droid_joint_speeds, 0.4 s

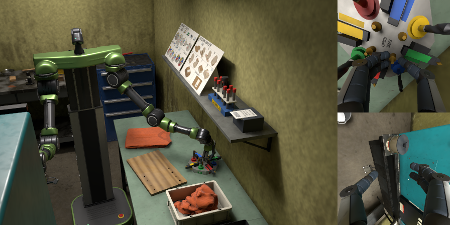R joints 10 42 73 0 -113 -5, 777 -341 251, 67 -7 -74, 73 -7 67, 70, tips 0 -44 146, 12 43 147, -12 43 147. L joints 46 42 44 -38 -69 -108, 493 728 57, 0 0 -100, -32 95 0, 18, tips 0 18 146, 12 -17 147, -12 -17 147. Torso joints 680. Base. Camera 2133 -183 1386, -83 31 -46, 36 93 -1

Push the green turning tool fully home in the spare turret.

[0.00, 0.00, 0.00, 0.00, 0.00, 0.00, 0.44, 0.000, 0.000, 0.000, 0.000, 0.000, 0.000, 0.000, 0.000, 0.000, 0.00, -0.05, 0.21, 0.03, -0.13, -0.10, 0.87, 0.000, 0.000, 0.000, 0.000, 0.000, 0.000, 0.000, 0.000, 0.000, 0.000, 0.000, 0.000, 0.000]
